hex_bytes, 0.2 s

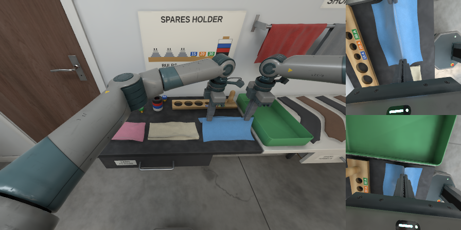R 363 450 475, 0 100 0, 1 0 -100, 2. L 178 450 473, 0 100 -1, 0 -1 -100, 2. Base. Head 0 42. Camera 1325, 0 67 74, 100 0 0

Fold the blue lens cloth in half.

8037887387FE7F7807F9D7FB77B73A800800800F9D800800800800800
